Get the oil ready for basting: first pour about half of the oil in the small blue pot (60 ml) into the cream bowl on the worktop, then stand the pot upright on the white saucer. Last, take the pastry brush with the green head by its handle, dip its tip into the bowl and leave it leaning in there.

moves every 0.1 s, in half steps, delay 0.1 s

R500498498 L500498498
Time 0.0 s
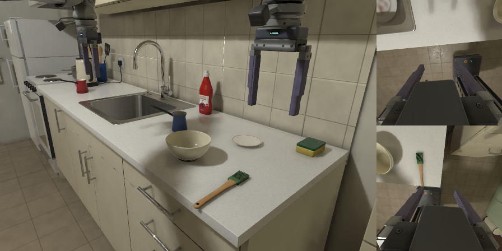C520 R540538365500600500565500424080e522475348 L414538469500600500565500424080e406475445

R498498500502500498500 L508498501500504496500
R494498503504500496500 L523498508497510490500
R490498505505500491500 L542496514493516485500
R487496509507500489476 L554494519492522479476
R485496511509500485500 L560492522492526475500
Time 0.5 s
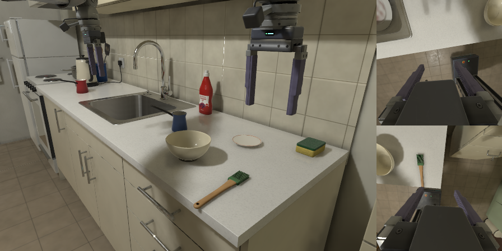C520 R539538366504600503565499424076e519475347 L420537471507600496558493419076e407475448

R483494512511498485500 L562488522494526474500
R481492510512498483500 L562484522494526474500
R481490512512500483500 L562482522495526472500
R481488512512500483500 L558480523495526472500
R481488512513498485500 L558478523497524470500
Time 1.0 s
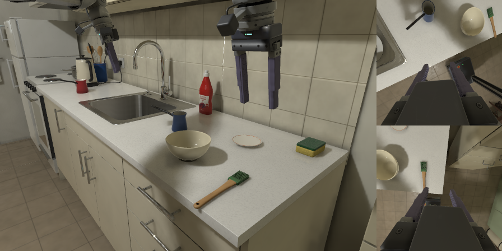C520 R535536369518598512565497424056e507475344 L436535477528595486535477409056e410475460

R479486512513498485500 L558474523499524470500
R479484512515498485500 L556472523499524470500
R477482510515498485500 L555470525501524472500
R477480510515498485500 L553468525501522472500
R477480510515498485500 L553464525503522470500
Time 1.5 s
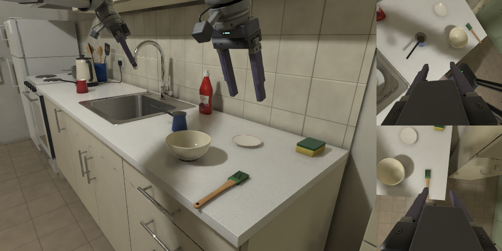C520 R529533373531592523566497425056e495475339 L450529484547585477507470405056e413475473

R477478508515496487500 L551462525503522470500
R477476508515496487500 L549460528505522469500
R475476508515496487500 L547460528505520469500
R474474506515498487500 L545458528507520467500
R474472506515496487500 L543456528507518467500
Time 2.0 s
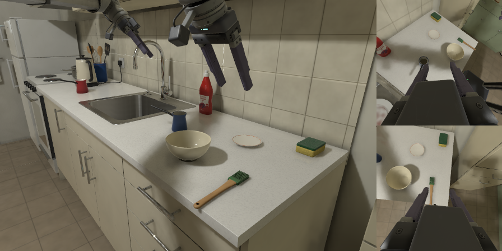C520 R523528375541584535568498427056e483475334 L463520491563571469482475405056e416475485

R472472507515496487500 L541454528509518467500
R472472505515496489500 L539452529509518467500
R474474502513496491500 L537452529509516467500
R478476502513496491500 L533452529509514469500
R482478502509496493500 L527458526510512473500
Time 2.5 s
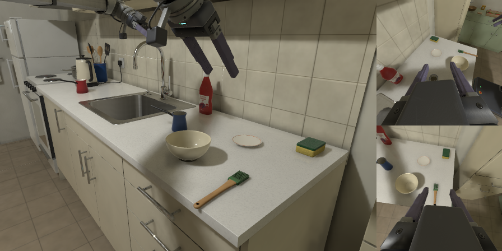C520 R516521377548574547570499429056e472475328 L473509498576554463462490408056e418475497

R486484501508498495500 L520464520508510477500
R492488501 L513476511505506486500
R498494498504500498500
hold
hold
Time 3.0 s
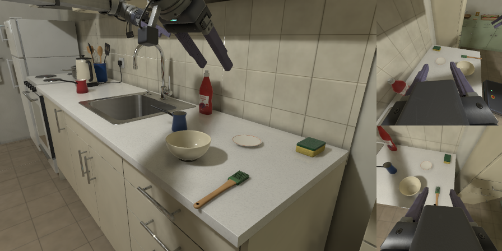C520 R514519378550570551571500429056e468475325 L477503502580545460455500411056e420475503

R500498498
L500496498
hold
R500498496 L500496496
L502496496
L502496496
L502496496500500500500
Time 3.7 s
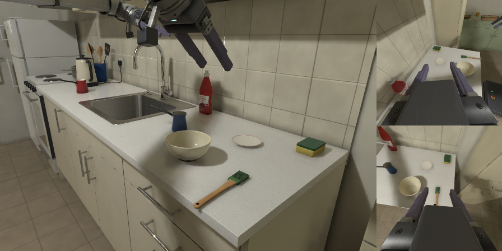C520 R514519378551570551571500429056e468475325 L477503502580544460455500410056e419475503

hold
hold
hold
R500502498 L500502498
R500510498e500512500 L500510498e500512500
R500522498e500522500 L500520498e500522500
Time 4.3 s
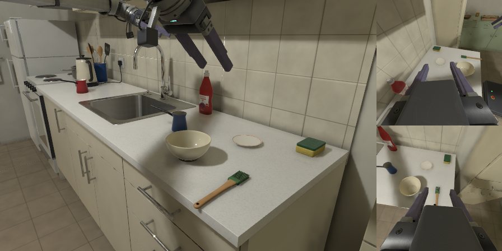C520 R514519378551570551571500429056e468475325 L477504502580544460455500410056e419475503

R500532498e500532500 L500530498e500532500
R502540498e502540500 L500538498e500540500
R502548498e502544502 L500546498e502544498
R500556498e505546506 L500554498e502546498
R500558498e505548506 L502558498e504548498
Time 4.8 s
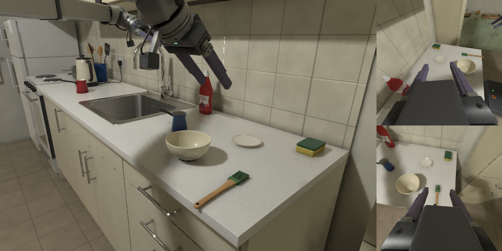C520 R514529378550570551571500429056e468484325 L477513502580545460456500410056e419484503

R500556498e502548504 L502554498e502548498
R500552498e502546500 L500550498e500546498
R500554498e502548502 L498550498e500548498
R500552498e500546502 L500550498e500546498
R500552498e500548500 L500550498e500548498
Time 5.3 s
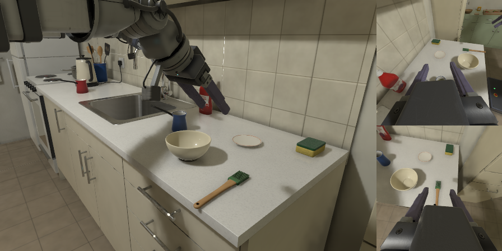C520 R514542378549571550571500429056e468496326 L477527502580546460455500410056e420496503

R500552496e500546500 L500550498e500546498
R500552498e500548500 L500550498e500548498
R500552498e502546500 L500548498e500546498
R500550498e500546502 L500548498e500546498
R500554498e502546502 L500552498e502546498
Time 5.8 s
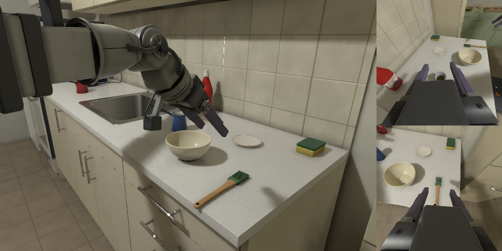C520 R514555378550571550571500429056e468509326 L477539502580546460455500410056e420509503

R500552498e502546502 L500550496e502546498
R502550498e502546500 L502548496e500546498
R502552498e500548500 L502548498e500548500
R500552498e500548502 L500548498e500548500
R500552498e500546502 L500550498e500546500
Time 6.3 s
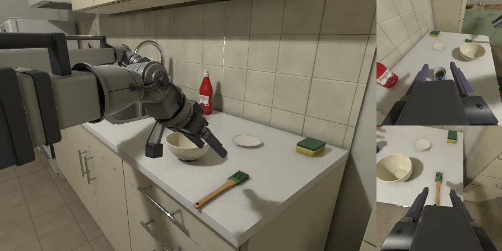C520 R514567378550571550571500429056e468521326 L477551502580546460456500410056e420521503

R500552498e500548500 L500550498e500548500
R500552498e502548502 L500550498e500548500
R500550498e500546500 L500548498e500546500
R500544498e498546498 L500542498e498546500
R500536498e496544496 L500532498e496544502
